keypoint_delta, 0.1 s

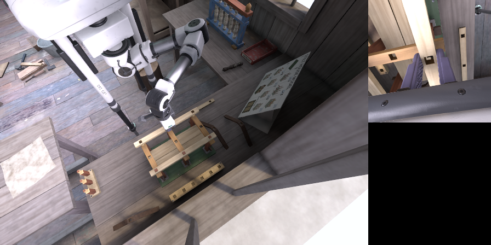R -120 709 323, 0 100 0, -53 0 85, 23. Base. Camera 956, -6 90 43, 100 6 0

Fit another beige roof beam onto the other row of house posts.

R500503501488500519512500481 B500500500
